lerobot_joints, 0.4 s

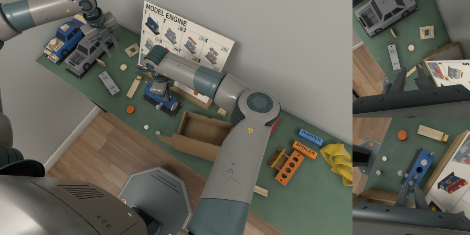R joints 82 2 -95 88 -98 84 -19, 553 113 956, 0 0 -100, 96 27 0, 21. L joints 88 60 -90 100 -91 88 -75, 596 409 1042, 0 0 -100, 91 -42 0, 34. Torso joints 807. Base. Camera 269 -159 1698, 27 23 -94, 50 -86 -7
{"right_j1.pos": 81.8, "right_j2.pos": 2.0, "right_j3.pos": -95.5, "right_j4.pos": 87.7, "right_j5.pos": -98.3, "right_j6.pos": 83.8, "right_j7.pos": -19.0, "right_grip.pos": 16, "left_j1.pos": 88.4, "left_j2.pos": 60.2, "left_j3.pos": -90.4, "left_j4.pos": 99.7, "left_j5.pos": -91.3, "left_j6.pos": 88.3, "left_j7.pos": -75.2, "left_grip.pos": 26, "t1.pos": 806.6, "forward.pos": 0.0, "left.pos": 0.0, "turn_left.pos": 0.0}

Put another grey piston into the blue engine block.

{"right_j1.pos": 81.7, "right_j2.pos": 1.4, "right_j3.pos": -95.6, "right_j4.pos": 86.9, "right_j5.pos": -98.1, "right_j6.pos": 83.9, "right_j7.pos": -19.2, "right_grip.pos": 0, "left_j1.pos": 88.3, "left_j2.pos": 60.2, "left_j3.pos": -90.4, "left_j4.pos": 99.6, "left_j5.pos": -91.3, "left_j6.pos": 88.3, "left_j7.pos": -75.3, "left_grip.pos": 26, "t1.pos": 806.6, "forward.pos": -0.1, "left.pos": -0.2, "turn_left.pos": 0.0}
